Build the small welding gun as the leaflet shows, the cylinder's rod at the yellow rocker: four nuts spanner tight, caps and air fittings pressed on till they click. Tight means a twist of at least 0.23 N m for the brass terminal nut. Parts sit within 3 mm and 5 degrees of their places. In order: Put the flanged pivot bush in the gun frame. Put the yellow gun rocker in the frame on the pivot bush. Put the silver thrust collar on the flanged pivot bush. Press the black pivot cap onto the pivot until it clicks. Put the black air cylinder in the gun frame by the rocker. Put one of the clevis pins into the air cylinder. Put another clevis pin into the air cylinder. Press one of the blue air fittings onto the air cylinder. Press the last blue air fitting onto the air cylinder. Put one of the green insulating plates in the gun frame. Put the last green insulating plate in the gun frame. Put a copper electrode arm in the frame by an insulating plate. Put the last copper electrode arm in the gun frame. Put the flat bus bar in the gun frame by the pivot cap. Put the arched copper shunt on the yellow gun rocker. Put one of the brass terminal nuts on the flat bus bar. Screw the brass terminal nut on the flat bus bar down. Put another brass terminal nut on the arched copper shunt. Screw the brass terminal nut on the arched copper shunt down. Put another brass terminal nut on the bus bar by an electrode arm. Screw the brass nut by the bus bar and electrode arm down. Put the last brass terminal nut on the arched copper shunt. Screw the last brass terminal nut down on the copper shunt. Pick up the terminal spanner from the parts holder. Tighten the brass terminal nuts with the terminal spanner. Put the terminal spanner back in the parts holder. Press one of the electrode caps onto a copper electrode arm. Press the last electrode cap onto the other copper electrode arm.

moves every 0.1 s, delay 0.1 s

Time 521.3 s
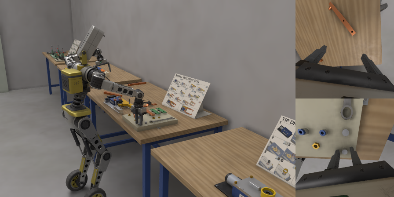C517 R485689713501600500568499427032e420608696 L393648948526597498403526501110e312613926

R500500500
R500500500500500500468
hold
hold
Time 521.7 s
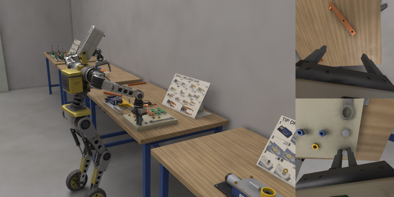C517 R485689713501600500568499427016e420608696 L393648948526597498403526501110e312613926

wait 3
R500491500e495501499
R500483500e494502499
R500480500
R500479502
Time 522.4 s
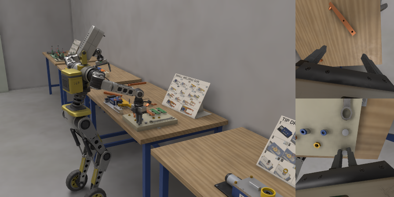C517 R485684713501600500568499427016e418608696 L392649948526597498403526501110e312613926

R498480510500501500500
R497481521
R496484535500501500500
R495488546500502501500
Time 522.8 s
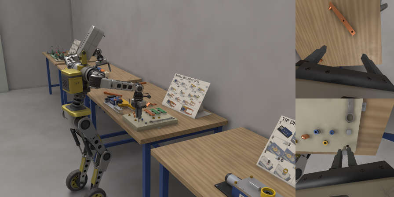C517 R484675720501600500567499426016e418606696 L393648948526597498403526501110e312613926

R494492550e518505502
R493494551501502500500
R493495551
R493496551500502500500
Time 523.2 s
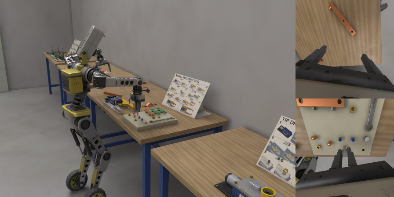C517 R481672742501600500565499424016e427608698 L393648948526597498403526501110e312613926

R493496552500502500500
R493496552501502500500
R493497551501502501500
R493497551500502501500
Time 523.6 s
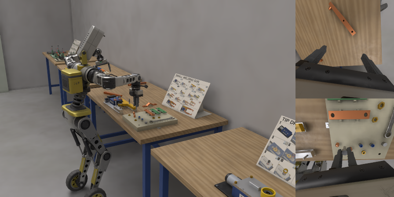C517 R478670765501600500563499422016e444612704 L393648948526597498403526501110e312613926

R492496551500502500500
R489496550
R486496549501502500500
R483496549501502500500e538513543
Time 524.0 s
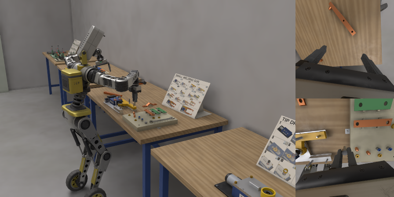C517 R474669788500600500561499421016e464620719 L393648948526597498403526501110e312613926

R479497547500502500500
R476496545500502500500
R471496543501502500500
R468496541501502500500
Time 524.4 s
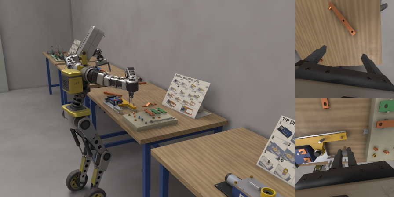C517 R464667809501600500559499419016e477624742 L393648948526597498403526501110e312613926

R465497538500502500500
R463497536500502501500e511500558
R462497535500502501500e507488556
R461497533500502500500e503489556
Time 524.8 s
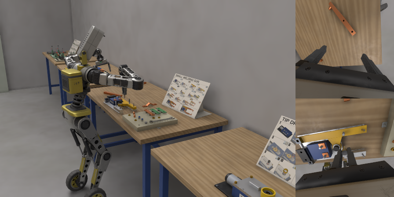C517 R446665827501600499556499417016e483624767 L393648948526597498403526501110e312613926

R459498531501502500500e497495556
R458499531501502501500e490498558
R458501531500502501500
R458505530500502500500
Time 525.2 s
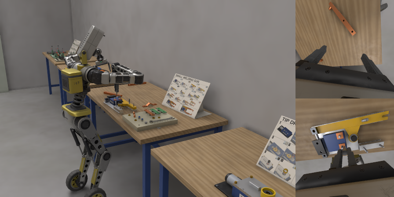C517 R429665839501600500554499416016e479622793 L393648948526597498403526501110e312613926

R459507530
R461509529501501501500
R471515522501501501500
R483519513501501500500
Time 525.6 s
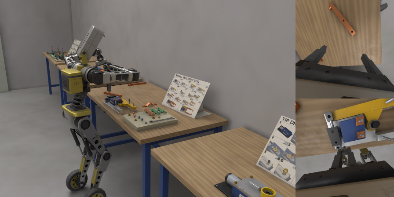C517 R412669852501600499552499414016e469624812 L392649948526597498403526501110e312613926

R492514506
R497506502
hold
R500501500
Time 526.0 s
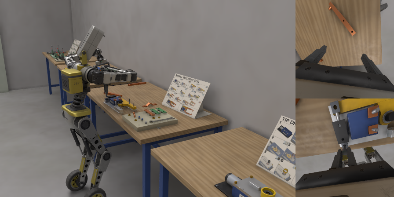C517 R408674855501600500551500414016e467626814 L393648948526597498403526501110e312613926

hold
hold
hold
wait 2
R500505500
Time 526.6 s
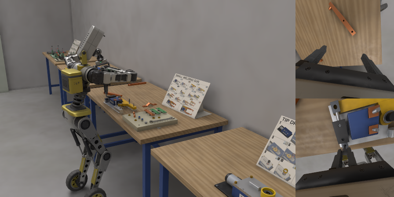C517 R408674855501600500551500414016e467626814 L393648948526597498403526501110e312613926

R500510499
R500511499
R500510500
R500510500
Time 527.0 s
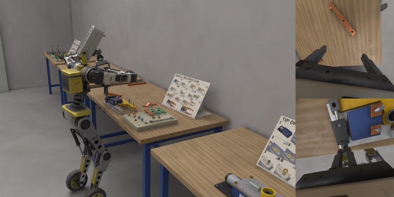C517 R408678854501600500551500414016e467628814 L393648948526597498403526501110e312613926

R500509500
R500505500
R500502500
hold
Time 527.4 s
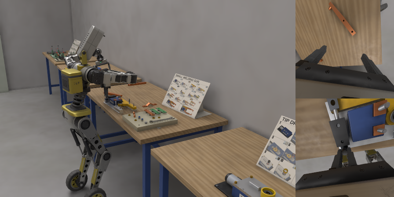C517 R408681854501600500551500414016e467630814 L393648948526597498403526501110e312613926

hold
R500506500
R500512500
R500510500
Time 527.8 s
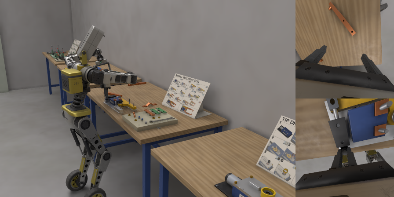C517 R408684854501600500551500414016e467631813 L393648948526597498403526501110e312613926

hold
hold
R500501500500500501511
hold
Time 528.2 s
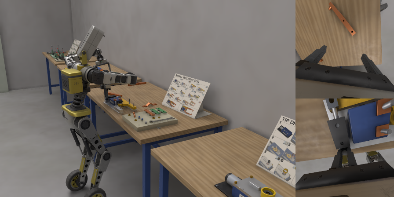C517 R408685854500600500551500414028e467632813 L393649948526597498403526501110e312613926

hold
hold
R500497500
R502484498
R507471495
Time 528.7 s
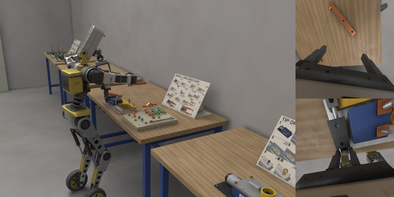C517 R408683854500600500551500414027e468630813 L393649948526597498403526501110e312613926

R521472485
R534480475
R542487469499501500500
R543493468499501500505
